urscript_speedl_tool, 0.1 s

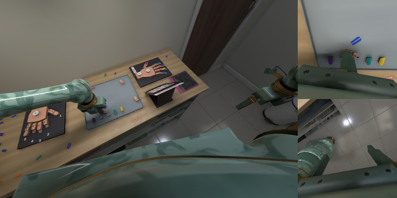R 476 416 206, 0 100 0, 98 0 21, 110. L -268 520 213, 0 100 0, 98 0 22, 0. Base. Camera 548, 0 87 49, 100 0 0

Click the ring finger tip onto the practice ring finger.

speedl(in_tool([0.000, 0.000, 0.000, 0.00, 0.00, 0.00]), a=5) # right
rq_move(0) # right
speedl(in_tool([0.021, 0.001, -0.005, 0.00, 0.00, 0.00]), a=5) # left
rq_move(255) # left
set_base([0.000, 0.000, 0.00])
